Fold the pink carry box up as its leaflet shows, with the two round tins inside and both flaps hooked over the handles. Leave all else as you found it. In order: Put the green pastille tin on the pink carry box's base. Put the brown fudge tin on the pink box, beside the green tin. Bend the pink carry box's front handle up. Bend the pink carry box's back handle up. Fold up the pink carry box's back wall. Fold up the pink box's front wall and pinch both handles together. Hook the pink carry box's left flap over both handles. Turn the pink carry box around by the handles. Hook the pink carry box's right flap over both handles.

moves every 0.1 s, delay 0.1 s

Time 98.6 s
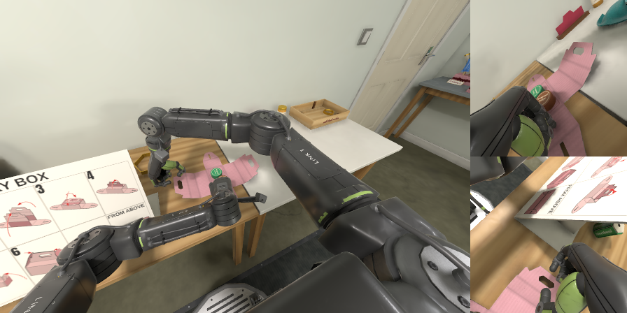C543 R447610337541589519419545462018t517524607i517570608m506543574r490540566l478539560e520557330 L492632336495596526517526405000t521456580i517452625m506456574r490460566l478461559e425597275 E476543

Rt499470516i502529514m498540547r498527550l499510538
Rt498470508i504524506m498559538r497557550l495542547
Rt498481501i504512501m499552519r499559530l491562531
Rt498491498i503506499m500525503r499543507l494553508
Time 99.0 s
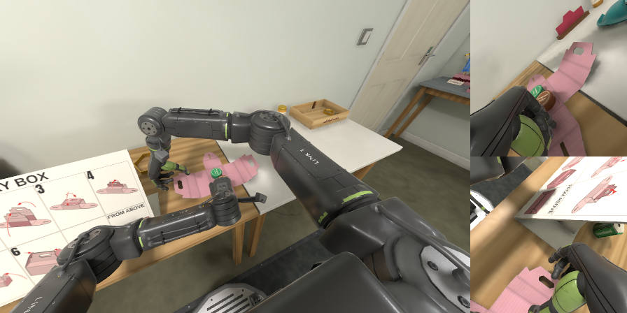C543 R447610337541589519419545462077t517496625i518599625m504576623r488562615l478547597e519557330 L492632336495596526517526405000t521456580i517452625m506456574r490460566l478461559e425597275 E476543

Rm500510499r500517498l499527495
Ri500503499r500509498l500510496
R500503500501501498500r500504499l500506497 L500501500500501500500
R499507501503502494500 L498503500500503500500
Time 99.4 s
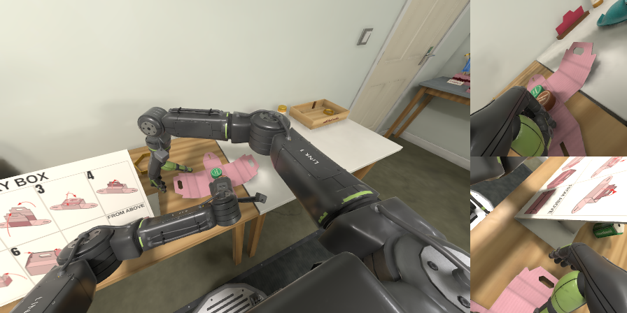C543 R447610337541589519419545462096t515488623i521605624m504605625r487604622l473600605e519557330 L492632336495596526517526405000t521456580i517452625m506456574r490460566l478461559e425597275 E476543

R498513501504503491500l500503498 L497505500500503500500
R498520501505503490500 L497505499500503499500
R501524501504502490500 L497505499
R505523502503501492500 L497505500500501500500
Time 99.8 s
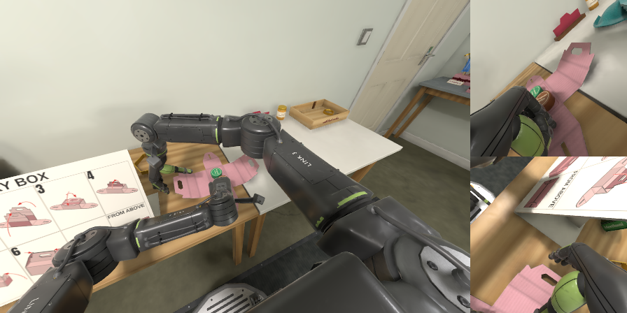C543 R447616339553582522425558469096t515487623i521604625m504606625r487607621l473602604e511559327 L491632337497596526513526404000t521456580i518452625m506456574r490460566l478461559e422597274 E476543

R510517503502500495500 Li499500500
R514508505502500497500 L499505499
R516498506
R514490505
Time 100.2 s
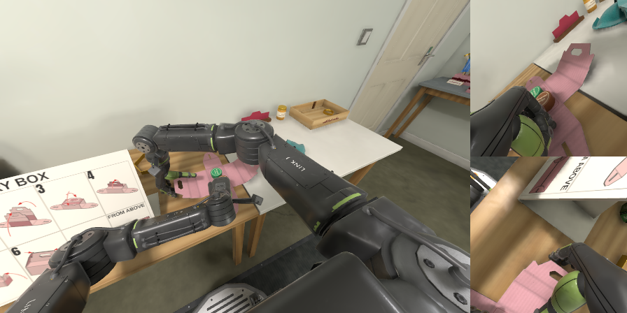C543 R452622341559577524429564471096t515487623i521604625m504606625r487607621l473601604e513561328 L491632337498596527512527404000t521456580i517453624m506456574r490460566l478461559e422597274 E476543

R513484505e513485507
R514480505i500503499e513484506 Li499499500e500498501
R516477506499500501500
R519474507499500503500i501503499 Li499499500
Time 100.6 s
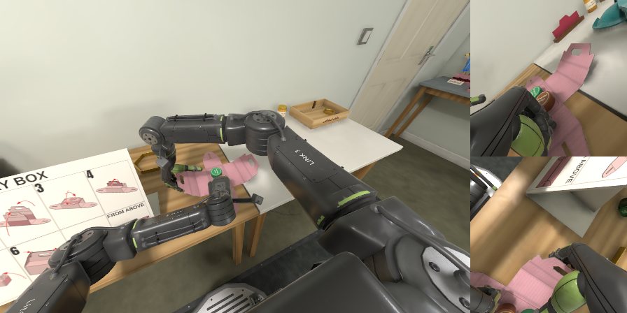C543 R458614343559577525429564471096t515487623i521605624m504606625r487607621l473601604e520555331 L491633337498596527512527404000t521456580i517453624m506456574r490460566l478461559e422597274 E476543

R524475509498500505500 Li499497501
R528476511496500508500 Li499497501
R532481512495500511500 Li499497501
R535486514494500514500
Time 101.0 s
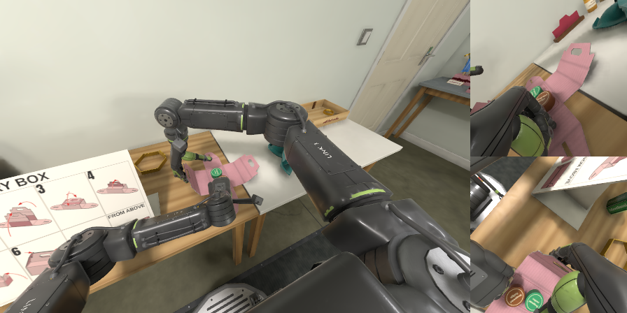C543 R468604347551583521423555468096t515487623i522608624m504606625r487607621l473601604e537552335 L491633337498596527512527404000t521456580i517453624m506456574r490460566l478461559e422597274 E476543

R537492515493500515500i500499500m501500500e557504502
R538497515493500515500
R538502514494500515500i499498500 Li499497501
R537507514494500515500i499498501
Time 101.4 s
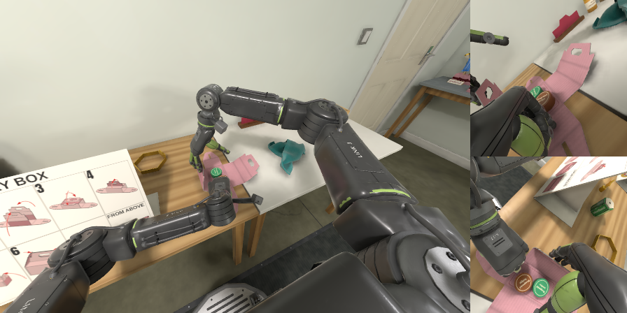C543 R481600353533593514414536464096t515487623i522607623m504607625r487607621l473601604e555554335 L491632337497596527512527404000t521456580i517453624m506456574r490460566l478461559e421597275 E476543

R535511513494501514500
R531514512494501512500
R528515511495500510500i500498501m500499501
R527515511496500509500 Li499497501
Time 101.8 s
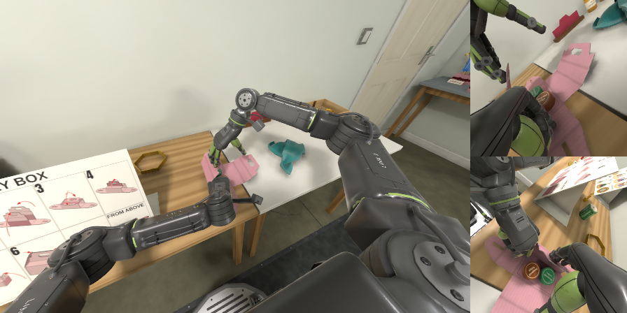C543 R495604359513599505408514462096t515487623i521607624m504607625r487607621l473601604e573562331 L491632337497596527512527404000t521456580i517453624m506456574r490460566l478461559e421597275 E476543

R527512511497500508500i500498501e520507490
R528509511497500509500e519504490
R527505511496500510500i500499500m500500499e517505490
R527505510495500512500i500501499e515507491 Li499497501
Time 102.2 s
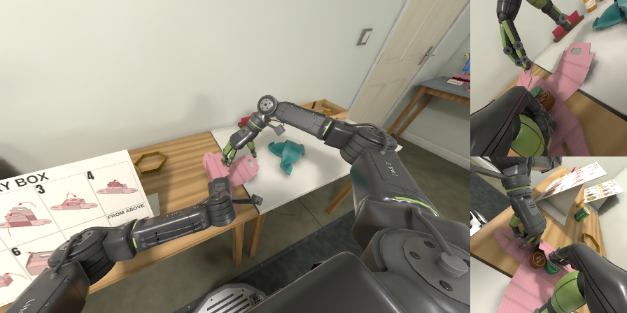C543 R508610364496600499408496462096t515487623i521604625m504607626r487607621l473601604e585567325 L491633337497596527512527404000t521456580i517452624m506456574r490460566l478461559e421597274 E476543

R524504509494500514500
R519505507493500515500
R514506505493500516500
R510508504494500517500
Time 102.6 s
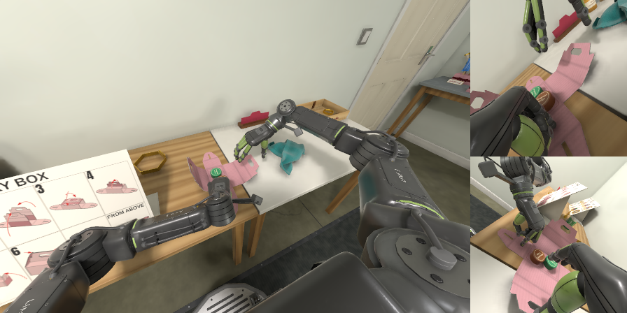C543 R516611368475596489411473463096t515487623i521601626m504607625r487607621l473601604e588571322 L491632337497596527512527404000t521456580i517452624m506456574r490460566l478461559e421597274 E476543

R507508503494500515500 Li499496501
R505507502495500512500
R503505501496500508500
R502503499498500504500
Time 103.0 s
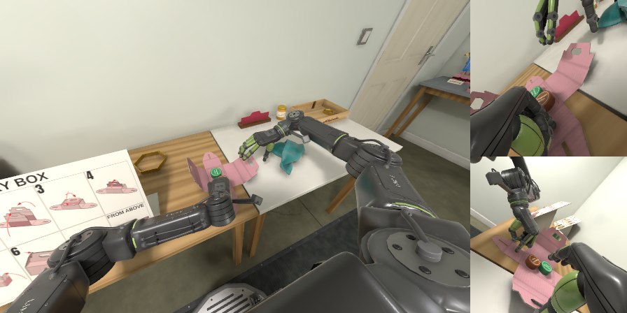C543 R519614369455588482419452467096t515487623i521601626m504607625r487607621l473601604e587577322 L491632337497596527512527404000t521456580i517453624m506456574r490460566l478461559e421597274 E476543

hold
Li499495502
Li499494502
R499505499500500501500
